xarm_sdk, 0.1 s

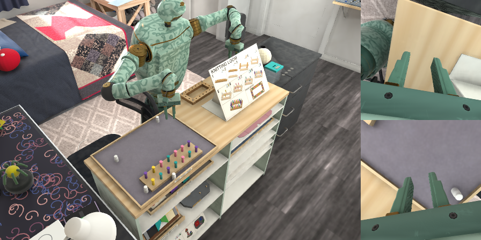R 455 -354 96, 16 -13 -98, -66 -75 -1, 27. L 373 329 101, 0 0 -100, 100 0 0, 36. Base. Camera 1237 -1111 1050, -51 54 -67, 74 67 -2
right.set_servo_cartesian([455.2, -354.1, 95.8, -179.6, -12.2, -41.6])
right.set_gripper_position(206)
left.set_servo_cartesian([372.8, 328.8, 100.8, -179.8, -0.2, 90.2])
left.set_gripper_position(278)
base.move(0.0, 0.0, 0.0)

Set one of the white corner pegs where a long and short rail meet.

right.set_servo_cartesian([455.1, -354.5, 95.8, -179.6, -12.2, -41.6])
left.set_servo_cartesian([372.7, 328.4, 101.0, -179.8, -0.2, 90.2])
base.move(11.0, -0.9, 2.6)
